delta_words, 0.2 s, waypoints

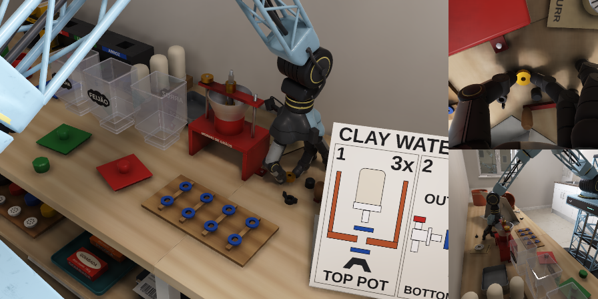R 168 704 872, -1 100 -1, 85 1 53, 21, tips 0 -23 175, 30 95 176, 0 21 178, -30 98 175. Camera 728, 1 59 80, 100 -2 0

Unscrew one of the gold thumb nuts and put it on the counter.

R up 1 close 14t500501500i500500500m500499500r500500500
